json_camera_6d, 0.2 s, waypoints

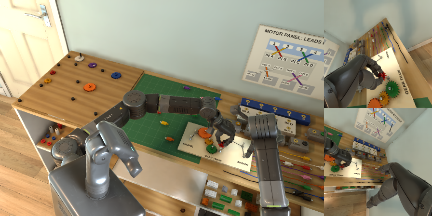R 335 131 914, -4 69 72, 75 -46 49, 96, tips 15 -12 123, 21 106 124, 4 106 125, -13 107 122, -28 104 102. L 282 158 1215, -5 69 72, -99 -13 7, 8, tips 15 -33 124, 24 -57 125, 6 -55 125, -10 -43 56, -22 -42 51. Base. Camera 1058, 4 -69 -72
{"right": {"position": [0.335, 0.131, 0.914], "rotation": [-0.664, -0.558, 0.498, 0.746, -0.456, 0.485], "gripper": 0.096, "thumb": [0.015, -0.012, 0.123], "index": [0.021, 0.106, 0.124], "middle": [0.004, 0.106, 0.125], "ring": [-0.013, 0.107, 0.122], "little": [-0.028, 0.104, 0.102]}, "left": {"position": [0.282, 0.158, 1.215], "rotation": [-0.144, 0.709, -0.691, -0.989, -0.135, 0.068], "gripper": 0.008, "thumb": [0.015, -0.033, 0.124], "index": [0.024, -0.057, 0.125], "middle": [0.006, -0.055, 0.125], "ring": [-0.010, -0.043, 0.056], "little": [-0.022, -0.042, 0.051]}, "base": [0.000, 0.000, 0.000]}

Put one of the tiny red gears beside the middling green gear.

{"right": {"position": [0.335, 0.130, 0.914], "rotation": [-0.665, -0.556, 0.499, 0.746, -0.456, 0.485], "gripper": 0.096, "thumb": [0.015, -0.012, 0.123], "index": [0.021, 0.106, 0.124], "middle": [0.004, 0.106, 0.125], "ring": [-0.013, 0.107, 0.122], "little": [-0.028, 0.104, 0.102]}, "left": {"position": [0.285, 0.168, 1.221], "rotation": [-0.142, 0.710, -0.690, -0.989, -0.131, 0.069], "gripper": 0.000, "thumb": [0.016, -0.039, 0.122], "index": [0.023, -0.051, 0.124], "middle": [0.006, -0.051, 0.124], "ring": [-0.010, -0.042, 0.056], "little": [-0.022, -0.042, 0.051]}, "base": [0.000, 0.000, 0.000]}
